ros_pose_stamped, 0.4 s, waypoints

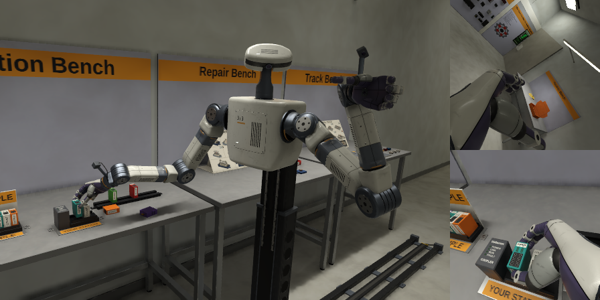R 578 -550 95, 67 -8 -74, -12 -99 0, 46, tips 15 17 124, 24 78 125, 7 78 125, -10 42 56, -22 42 51. L 431 527 655, 100 -5 7, -5 -100 1, 96, tips 15 12 123, 21 -106 124, 4 -106 125, -13 -107 122, -28 -104 102. Camera 1144 797 654, -72 -66 -22, -68 73 4
right_pose: {position: {x: 0.5782, y: -0.5498, z: 0.0945}, orientation: {x: 0.931, y: -0.055, z: 0.360, w: 0.022}}
right_gripper: {position: 0.0463}
right_thumb: {thumb_x: 0.0150, thumb_y: 0.0168, thumb_z: 0.1244}
right_index: {index_x: 0.0241, index_y: 0.0780, index_z: 0.1254}
right_middle: {middle_x: 0.0070, middle_y: 0.0781, middle_z: 0.1253}
right_ring: {ring_x: -0.0100, ring_y: 0.0421, ring_z: 0.0560}
right_little: {little_x: -0.0218, little_y: 0.0418, little_z: 0.0506}
left_pose: {position: {x: 0.4312, y: 0.5273, z: 0.6550}, orientation: {x: 0.680, y: -0.013, z: 0.733, w: 0.020}}
left_gripper: {position: 0.0960}
left_thumb: {thumb_x: 0.0150, thumb_y: 0.0120, thumb_z: 0.1231}
left_index: {index_x: 0.0211, index_y: -0.1056, index_z: 0.1242}
left_middle: {middle_x: 0.0040, middle_y: -0.1062, middle_z: 0.1253}
left_ring: {ring_x: -0.0126, ring_y: -0.1069, ring_z: 0.1215}
left_little: {little_x: -0.0281, little_y: -0.1044, little_z: 0.1022}

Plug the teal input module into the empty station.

right_pose: {position: {x: 0.5751, y: -0.5498, z: 0.0950}, orientation: {x: 0.930, y: -0.056, z: 0.364, w: 0.021}}
right_gripper: {position: 0.0318}
right_thumb: {thumb_x: 0.0200, thumb_y: 0.0614, thumb_z: 0.1072}
right_index: {index_x: 0.0216, index_y: 0.0539, index_z: 0.1201}
right_middle: {middle_x: 0.0058, middle_y: 0.0542, middle_z: 0.1173}
right_ring: {ring_x: -0.0104, ring_y: 0.0416, ring_z: 0.0566}
right_little: {little_x: -0.0211, little_y: 0.0410, little_z: 0.0512}
left_pose: {position: {x: 0.4311, y: 0.5276, z: 0.6550}, orientation: {x: 0.680, y: -0.013, z: 0.733, w: 0.020}}
